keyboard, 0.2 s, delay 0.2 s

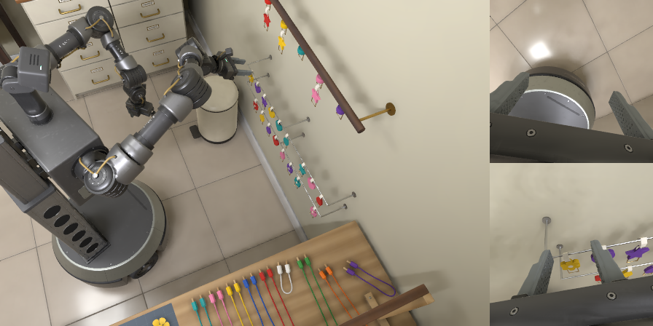R 50 1199 1079, 81 47 35, 40 0 -92, 52. L -410 1508 1029, 0 100 0, 93 0 -36, 110. Base. Camera 2085, 4 88 47, 100 -4 0

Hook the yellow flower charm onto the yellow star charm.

R> d1 f28 w6
